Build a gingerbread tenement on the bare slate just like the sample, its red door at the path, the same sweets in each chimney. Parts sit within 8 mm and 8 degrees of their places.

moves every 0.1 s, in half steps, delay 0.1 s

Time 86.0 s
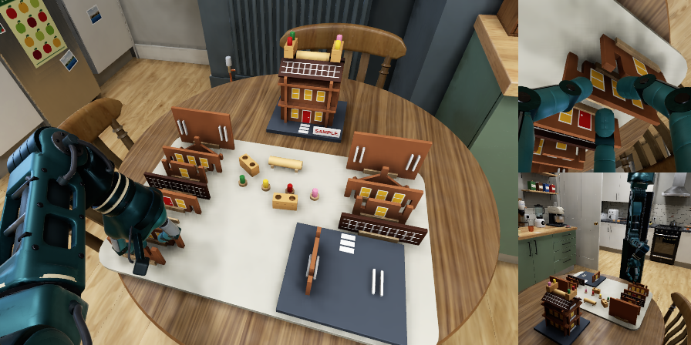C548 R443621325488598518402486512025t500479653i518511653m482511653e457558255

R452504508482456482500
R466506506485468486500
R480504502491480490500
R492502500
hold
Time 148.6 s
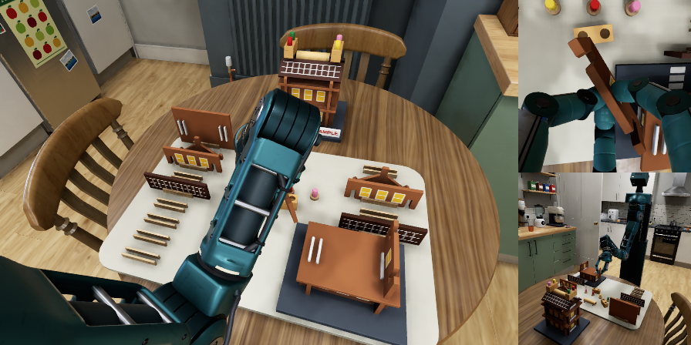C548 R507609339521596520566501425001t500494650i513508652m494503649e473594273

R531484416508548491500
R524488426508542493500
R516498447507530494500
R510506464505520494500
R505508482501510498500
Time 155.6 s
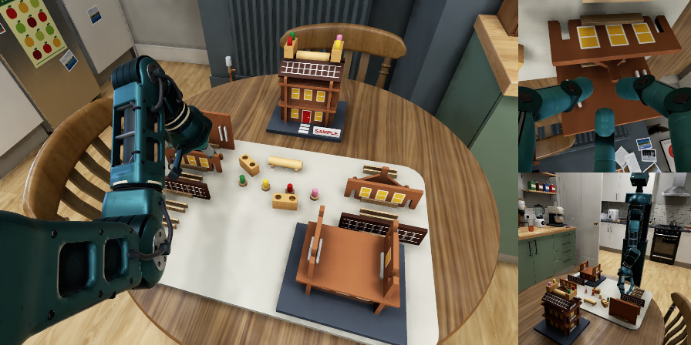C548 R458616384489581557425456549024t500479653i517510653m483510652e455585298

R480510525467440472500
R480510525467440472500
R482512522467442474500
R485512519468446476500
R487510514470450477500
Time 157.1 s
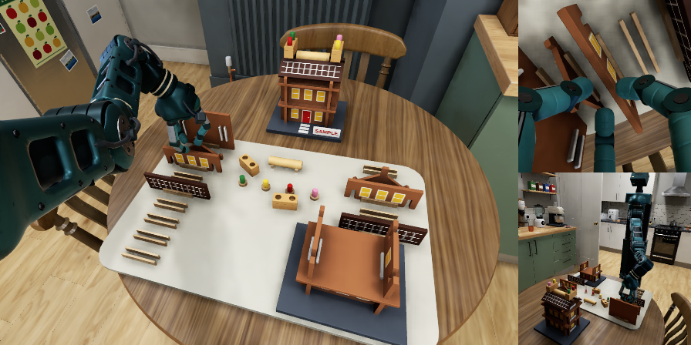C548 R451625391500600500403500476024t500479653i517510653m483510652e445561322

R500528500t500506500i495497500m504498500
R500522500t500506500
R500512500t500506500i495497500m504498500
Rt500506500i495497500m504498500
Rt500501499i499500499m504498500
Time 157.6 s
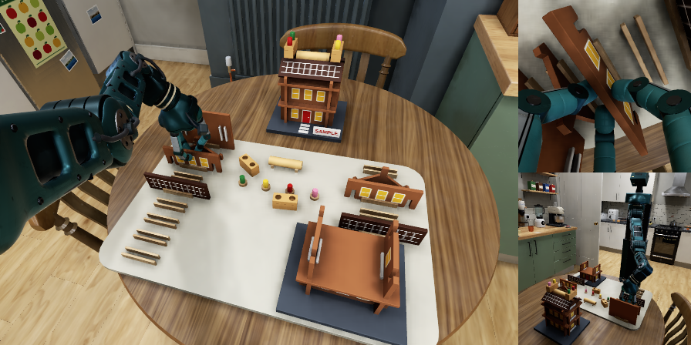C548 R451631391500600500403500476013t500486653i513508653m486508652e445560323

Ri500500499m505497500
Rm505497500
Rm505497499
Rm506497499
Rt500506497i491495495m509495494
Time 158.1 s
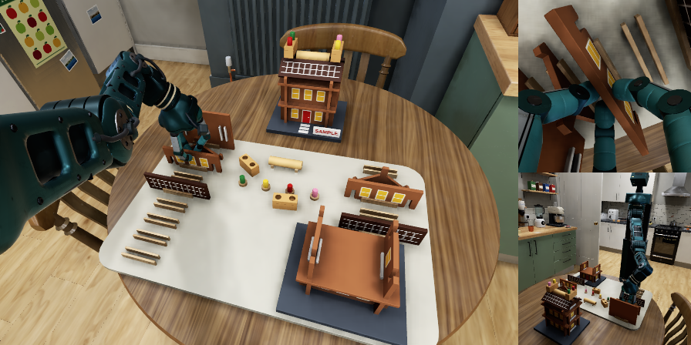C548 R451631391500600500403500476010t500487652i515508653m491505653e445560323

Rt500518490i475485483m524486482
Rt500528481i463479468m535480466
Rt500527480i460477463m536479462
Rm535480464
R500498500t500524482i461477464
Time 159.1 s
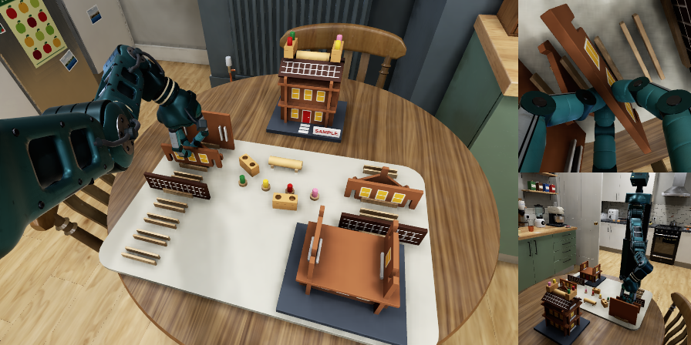C548 R452626390500600500403500477001t500494649i513508652m495503651e446563321

R539464470495504506500
R559462453495506506500
R573458443496506507500
R581458434498504507500
R583458434497502505500
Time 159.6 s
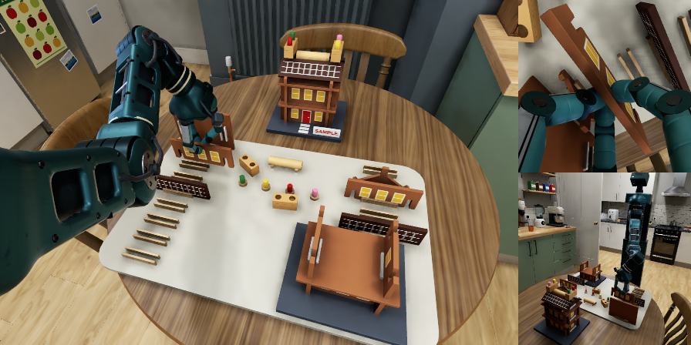C548 R465616380494600498402494482001t500494649i513508652m495503651e456574312

R585460433
R585462433499500502500
R586464431
R586464431
R586464431498498501500
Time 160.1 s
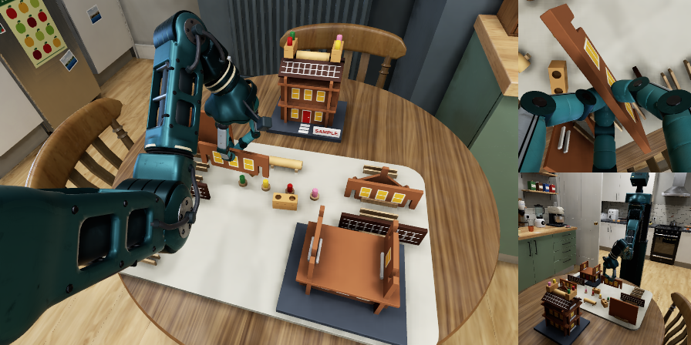C548 R485607364492600498402491482001t500494649i513508652m495503651e465580305

R584466431499498498500
R585468433499496496500
R585470433499496496500
R586470431498496494500
R586472431498498494500
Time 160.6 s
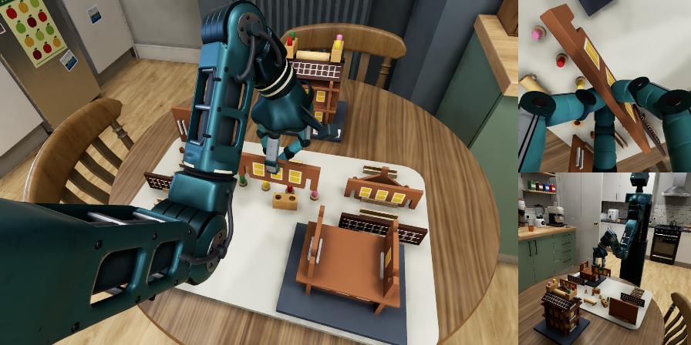C548 R507599346493600497402493480001t500494649i513508652m495503651e475583297

R586474431498498494500
R584476431498496494500
R577482437
R568490447497500497500
R551500460
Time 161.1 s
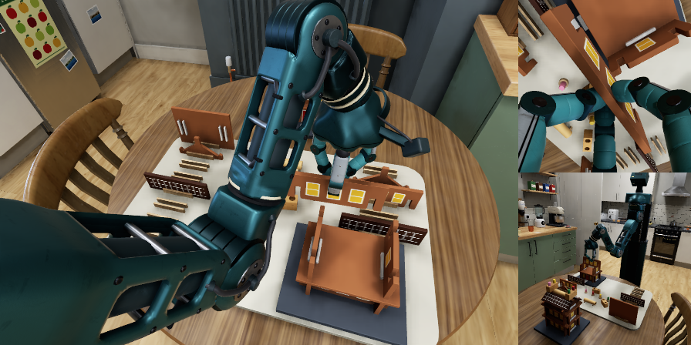C548 R529592328497600496403497477001t500494649i513508652m495503651e486583291

R534508473499500498500
R516508485
hold
hold
hold
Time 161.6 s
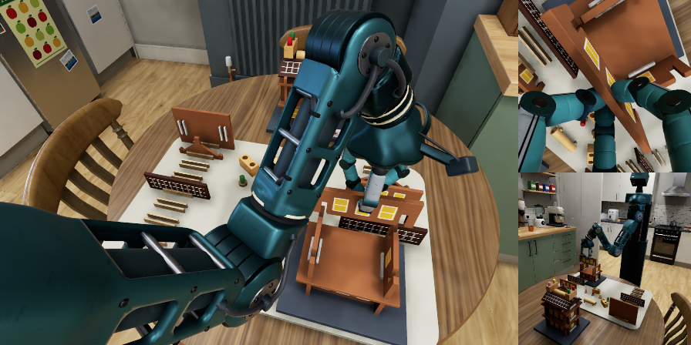C548 R537593321498600496403497477001t500494649i513508652m495503651e490583287

R501502502501502504500
R501506504502504506500
R502510501
R500514500
R498522501502500499500
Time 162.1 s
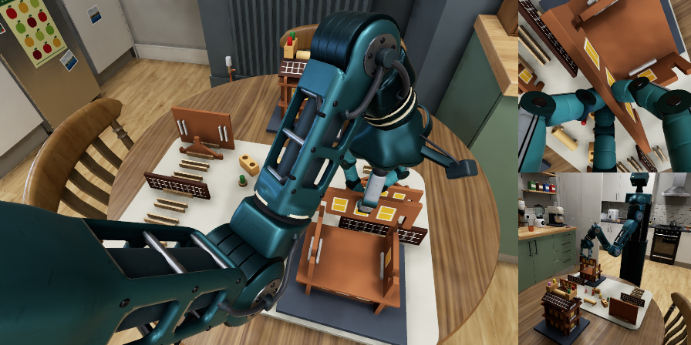C548 R538594322496600496402495479001t500494649i513508652m495503651e490583287

R498528501
R500530500
R500530500
R500530500
R500528500
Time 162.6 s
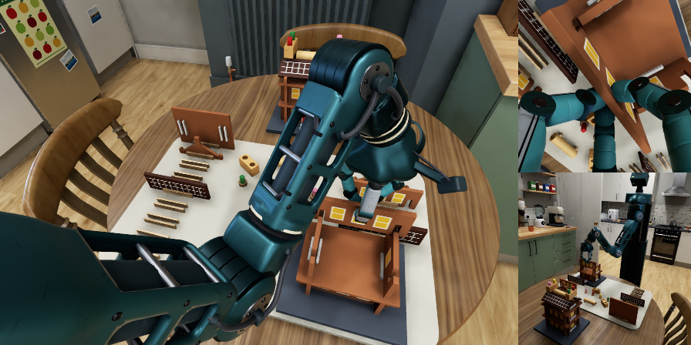C548 R538601322496600497402495479001t500494649i513508652m495503651e488586284

R500530500
R499532498
R499530498
R500526500
R500518500
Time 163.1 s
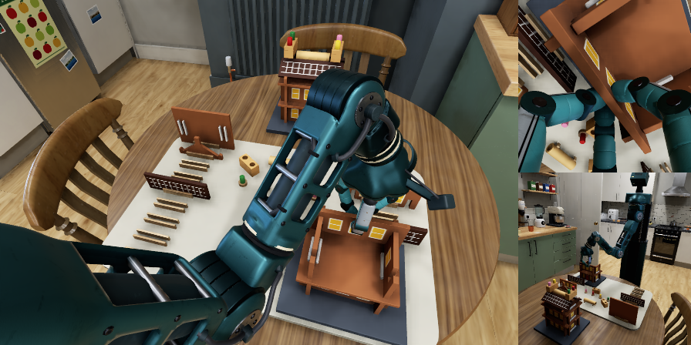C548 R538609322496600497402495479001t500494649i513508652m495503651e485588281

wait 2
Ri462478465
Rt500516489i469482476m526485476
Rt500500499i487493492m506496493
Rt500488504i502501500m491505501
Rt500487504i504502500m488507502
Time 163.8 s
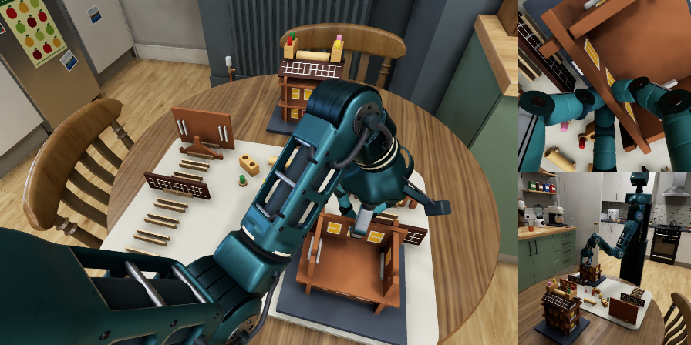C548 R538611322496600497402496479005t500491649i514508652m493504650e484589280

Rt500486504m488507502
Rt500494502i503502501m491505502
Rt500499500i501501500m498501500
R500498500t500500499i501501500m499500500
R500488500t500500499
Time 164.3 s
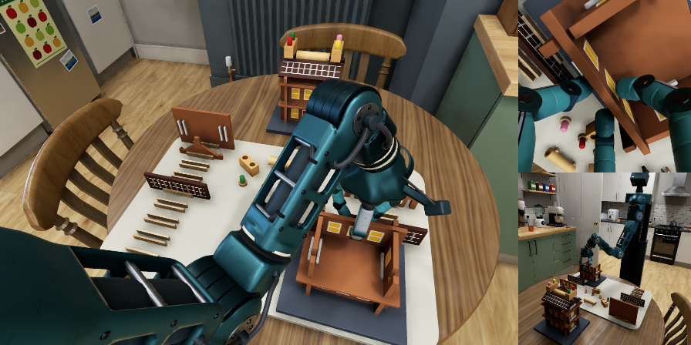C548 R538611322496600497402496479025t500479653i517510652m482511652e484589280

R500476500
R500468500
R501466502
R507470510499502498500
R518476520498502494500
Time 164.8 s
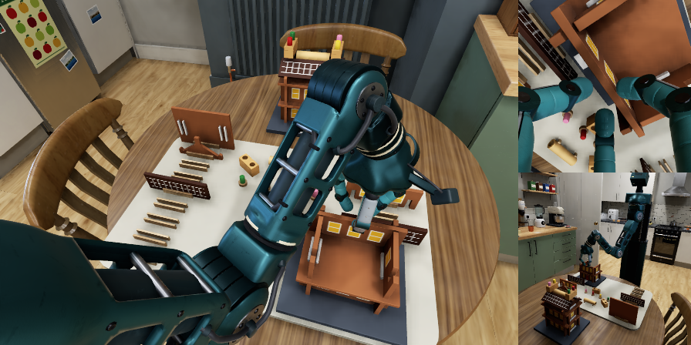C548 R538605322496600497402496479025t500479652i518510652m482511652e486587282

R531490535498504492500
R545506545497504490500
R551524554497506488500
R554538557497506488500
R548546550499504488500
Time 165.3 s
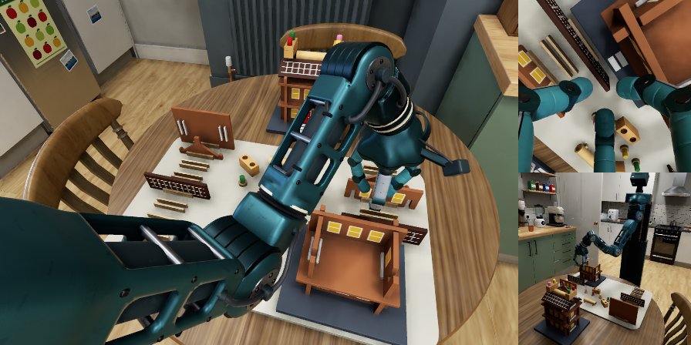C548 R550607334505600494401503484025t500479652i518510652m482511652e491581291

R539546539499504490500
R522542525500504492500
R512534513500502494500
R504520505501500496500
hold
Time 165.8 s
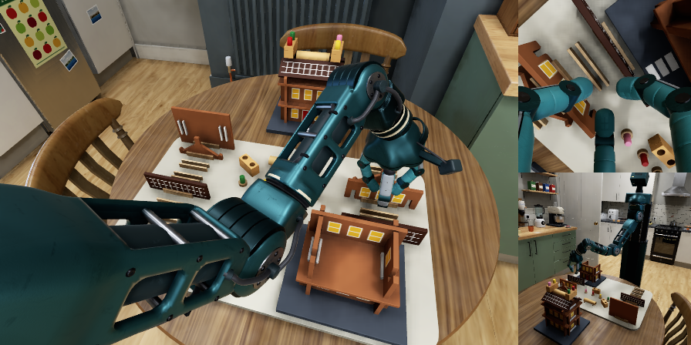C548 R556616340510599493401509486025t500479652i518510652m482511652e492579294

hold
hold
R500496500
R500486500e499484498
R500472500e499470498
R500472500e499468498
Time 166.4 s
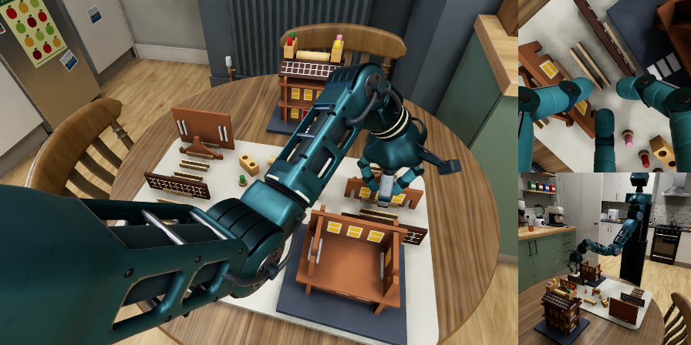C548 R556615340511599493401510486025t500479652i518510652m482511652e491578293

R499484498e499482498
hold
R500500500
hold
hold
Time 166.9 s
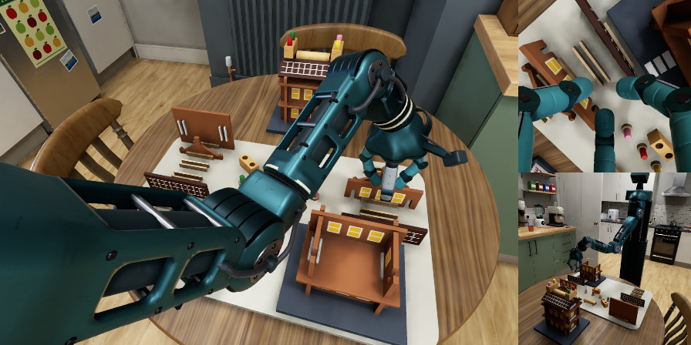C548 R556611340511599493401510486025t500479652i518510652m482511652e491574293

R502488506
R506480513
R512486526
R518502539
R522518548500496494500
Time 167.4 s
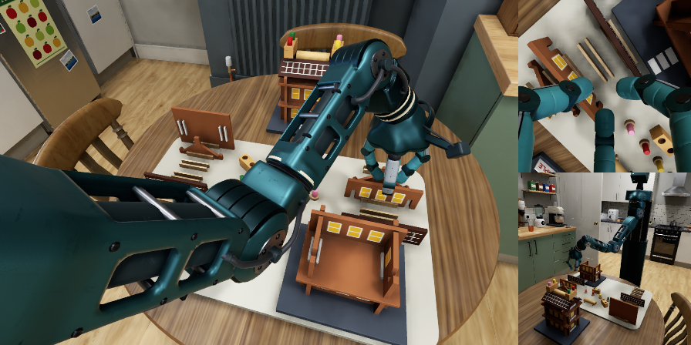C548 R557609343511599493401510486025t500479652i518510652m482511652e493572296

R524532553499492488500
R521544550497488484500
R517548543499488484500
R510544528500490485500
R507534517501492489500
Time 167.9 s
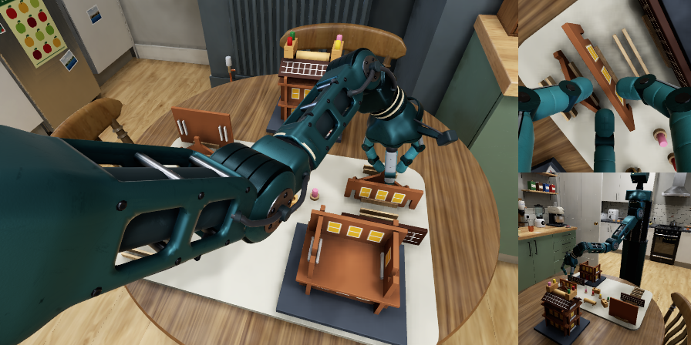C548 R563619356521597492404519478025t500479652i518510652m482511652e494565304

R502520506
hold
R500502500
hold
hold
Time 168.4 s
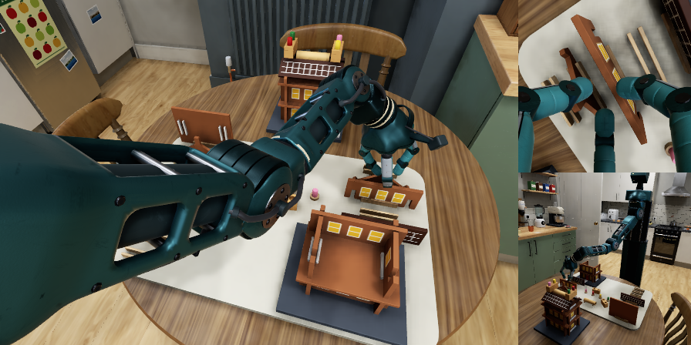C548 R564622357525597493406523476025t500479652i518510652m482511652e494565304

R500512500
R502526499
R502534499
R500534500t500502500i498499500m502499500
R498530499t500504500i496498500m504498500
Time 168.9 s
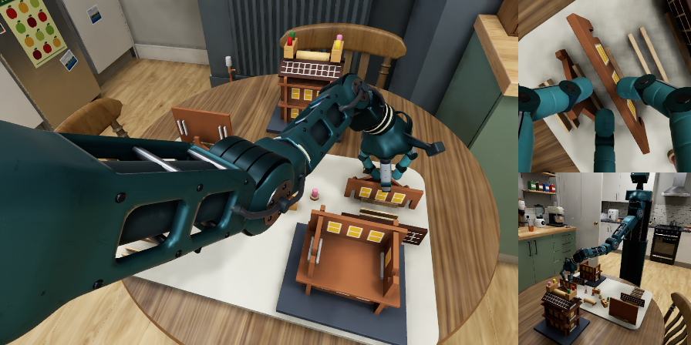C548 R564627357525597493406522476025t500479652i518510652m482511652e495564304

R500522500t500504500
R500512500t500504500i496498500m504498500
Rt500504500i496498500m504498500
Rt500504500i496498500m504498500
Rt500504500i499500500m504497500
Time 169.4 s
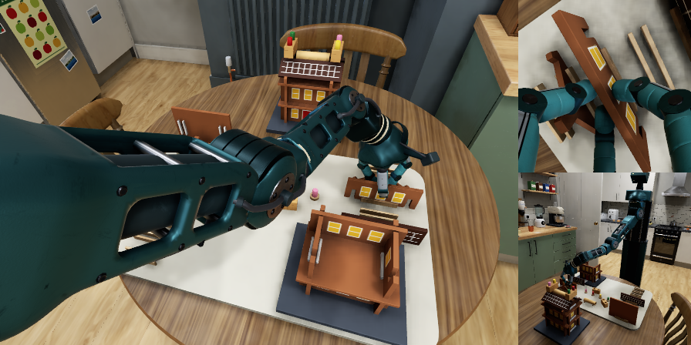C548 R564631357525597493406523476015t500484652i514508653m486508653e495563305

Rt500505500m505497500
Rt500505500m500500499
Rt500505499
Rt500506499
Rt500507497i490494495m508495496
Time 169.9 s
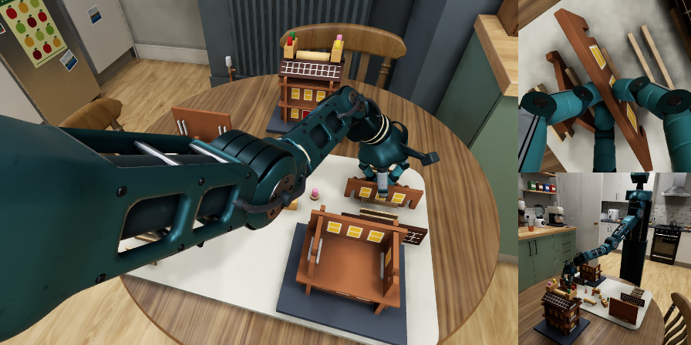C548 R564631357525597493406523476010t500490653i515508653m489506652e495563305

Rt500518489i474485483m524486484
Rt500527479i462478467m535480470
Rt500530476i459477461m533481468
Rt500528478i460477462m533481467
Rt500528478i461477463
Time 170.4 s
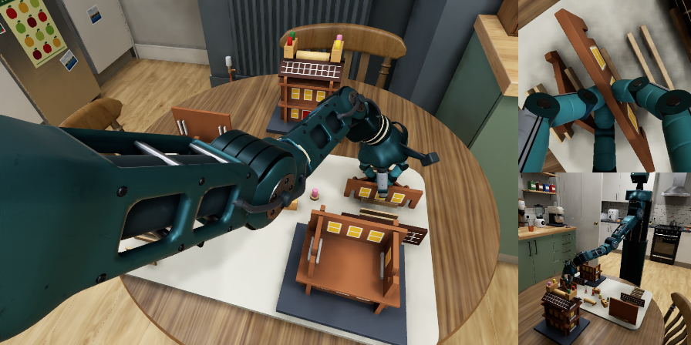C548 R564632357525597493406522476001t500494651i513508652m494503649e495563305

hold
R502498501
hold
hold
Rm533481468
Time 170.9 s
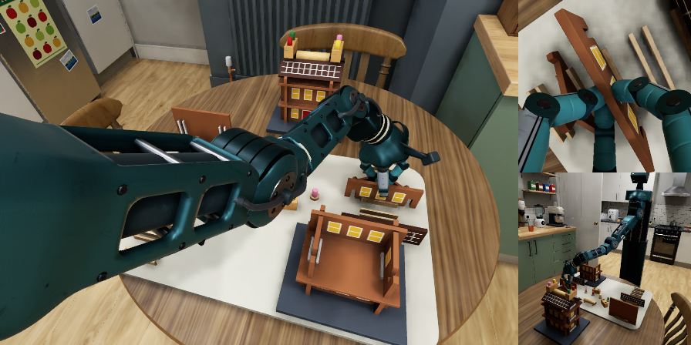C548 R564631357525597493406522476001t500494651i513508652m494503649e495563305

hold
R500494500
R500484500
R500470500
R498458499499502498500
R493446492
R488438481497504497500
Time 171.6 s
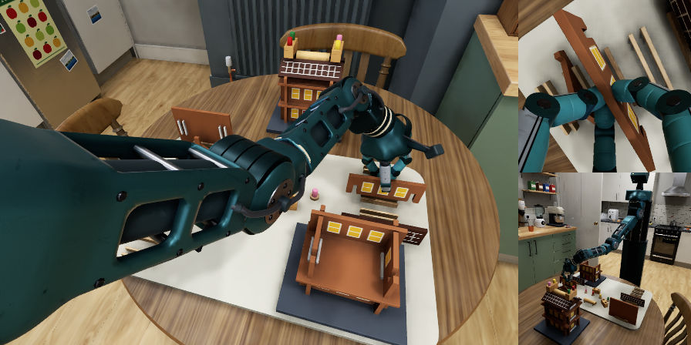C548 R564624357526596493406523477001t500495650i513508652m494503649e493566303

R480430468497506497500
R472424456497508497500
R467424445498506499500
R462426436498506501500
R458432429
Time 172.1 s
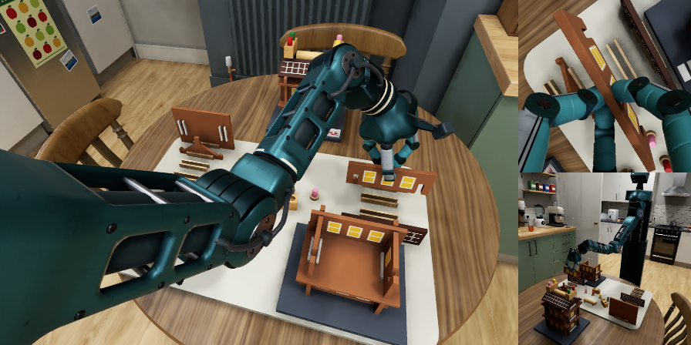C548 R559607348528596491405525480001t500495650i513508652m494503649e489572298

R454440422497502503500
R452452416497498505500
R449464413497496505500
R448476409497494505500
R446486408499494504500
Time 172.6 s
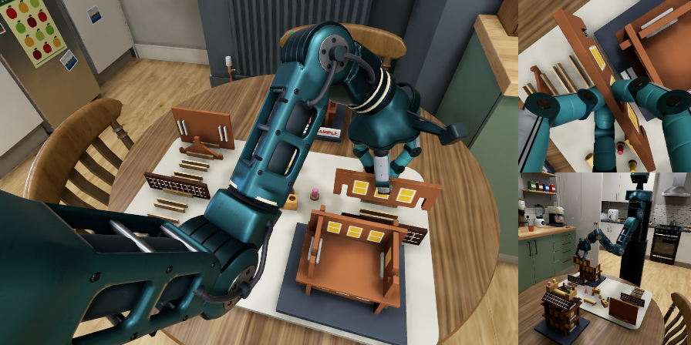C548 R546593328526596491405523480001t500495650i513508652m494503649e483581287

R449494413499494504500
R456500421
R465506439
R475512457
R486512475
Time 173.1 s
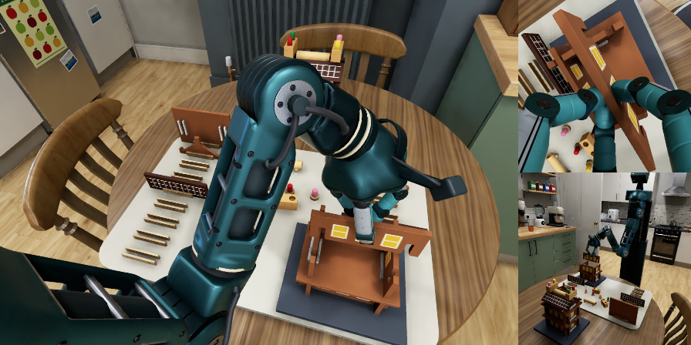C548 R534591307524597492405521476001t500495650i513508652m494503649e474588273

R495506489
hold
hold
R501510502499502502500
R501520502499504502500
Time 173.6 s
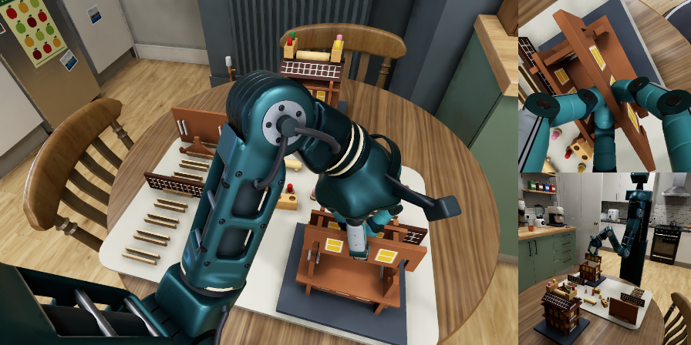C548 R532593304524597491405521476001t500495650i513508652m494503649e472589270

R500526500
R500528500
R500530500
R500530500
R499530498
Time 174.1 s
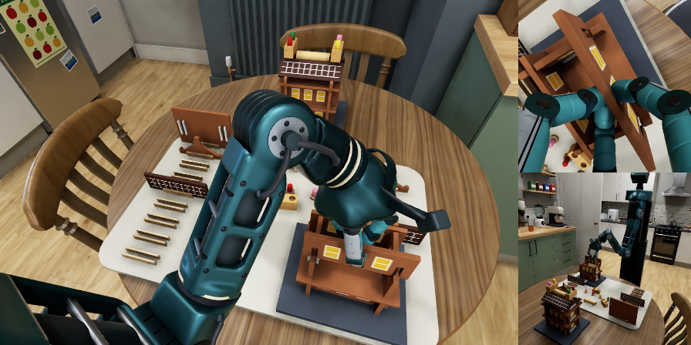C548 R532599304522597490405520478001t500495650i513508652m494503649e470590268

R500528500
R500530500
R500532500
R500530500
R500528500
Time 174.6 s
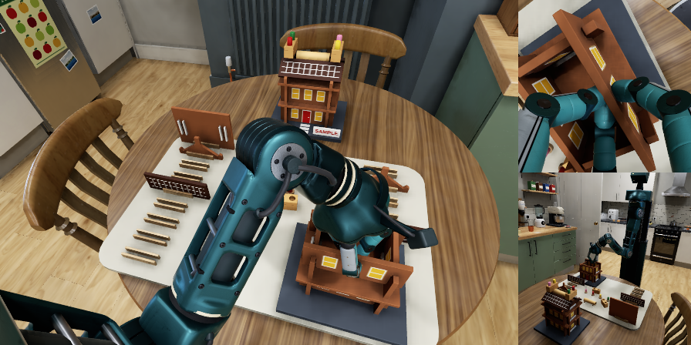C548 R532608304522597490405520478001t500495650i513508652m494503649e466591264

R500516500
R500506500
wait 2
Rt500525481i464479468m530483472
Rt500511492i477487484m516491488
Rt500493500i496498497m496502500
Rt500487502i503502500m489506503
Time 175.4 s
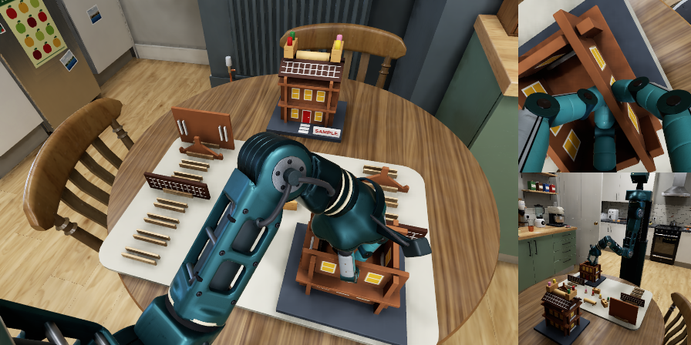C548 R532611304522597490405520478002t500494651i513508652m494503649e465591262

Rt500488502i504502500m489507503
Rt500490502m489506503
Rt500497501m495503502
Rm499501501
R500492500t500499500m499500500
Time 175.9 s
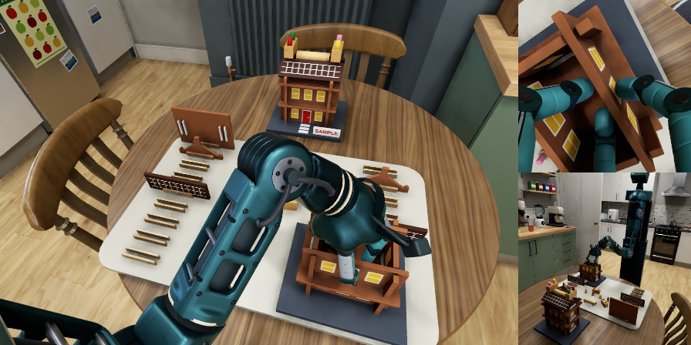C548 R532611304522597490405520478024t500480653i517510652m482510652e465591262

R500480500t500499500
R500470500i501501500
R501464502
R493466511
R481470528
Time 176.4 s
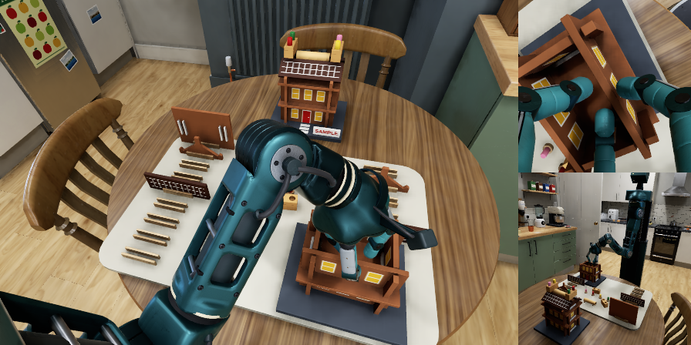C548 R532606304523597490405520478025t500479653i518511652m482511652e467591264

R467476549
R453482568
R445488583
R439490591
R434492595
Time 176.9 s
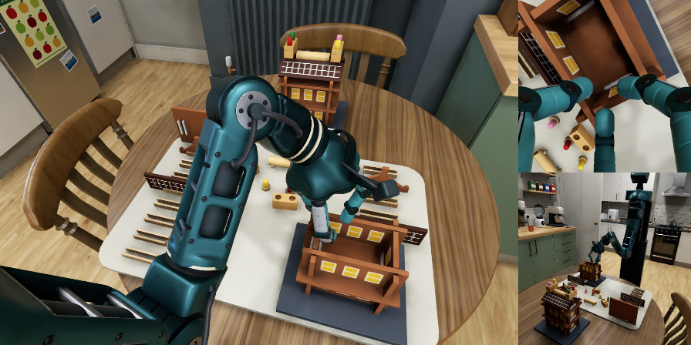C548 R523600317523597490405520478026t500479653i519511652m482511652e468589274

R434494593
R434496593501498502500
R434496593501494504500
R434498593499488504500
R434500593499482504500
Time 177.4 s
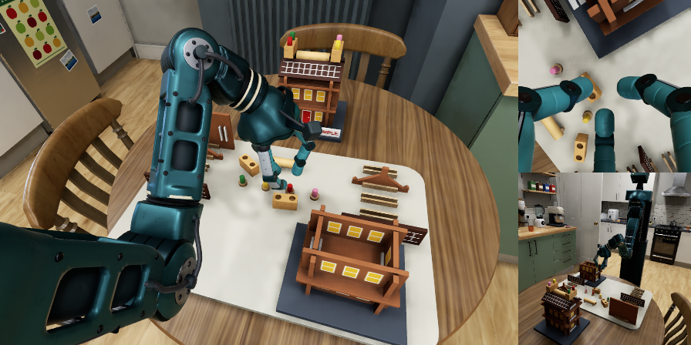C548 R506599342522597490405519476026t500479653i519511652m482511652e465583290

R434500593500476506500
R435500592500472508500
R435500592500470508500
R435502592503468510500
R435504592501464510500
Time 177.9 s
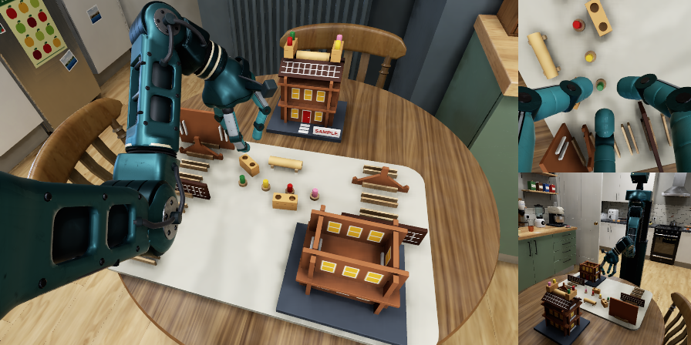C548 R489599366519598493411514456026t500479653i519511652m482511652e459575304

R437506590501462510500
R440506587501462510500
R443506582501462510500
R447506576501460510500
R450508571503460510500
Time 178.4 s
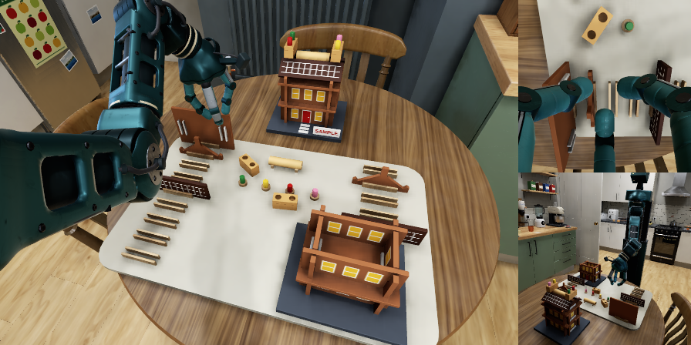C548 R472600389512599497429506430026t500479653i519511652m482511652e455565316

R455510566503462510500
R460512562501462510500
R468514553501464510500
R475514541503466510500
R483514528502472508500
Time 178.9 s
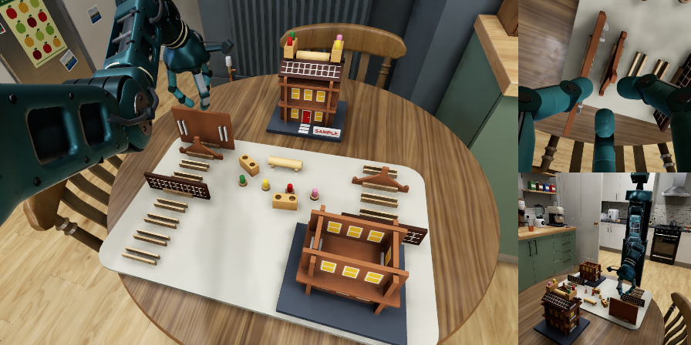C548 R460603406504600499457501410026t500479653i519511652m482511652e453553325

R492512517502480506500
R498508509501488504500
hold
hold
hold
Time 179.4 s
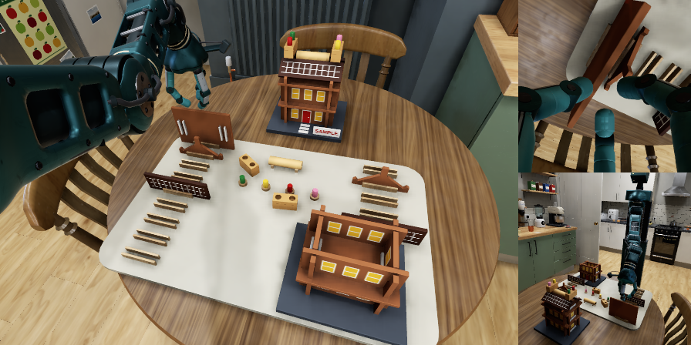C548 R457606410500600500472500404026t500479653i519511652m482511652e455549327

hold
hold
R500502500
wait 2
R499500498
hold
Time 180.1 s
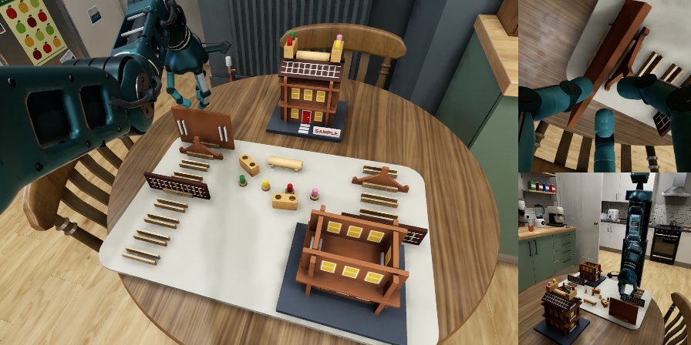C548 R457606410500600500472500404026t500479653i519511652m482511652e455550327

hold
R500512500
R498526501
R498534501
R500532500t500504500i498499500m502499500
